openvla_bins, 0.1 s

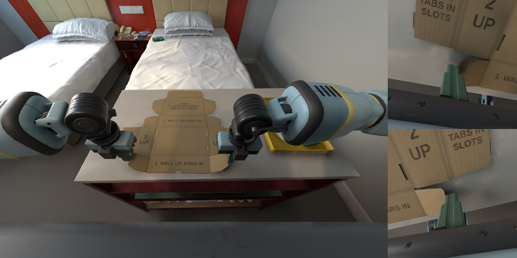R 126 100 450, 1 62 78, 100 2 -2, 0. L -231 97 452, -1 62 78, 100 1 1, 0. Base. Head 0 52. Camera 1272, 0 -62 -78

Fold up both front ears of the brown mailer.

130 132 133 128 128 128 1 126 132 133 128 128 128 1 128 128 128 128 128
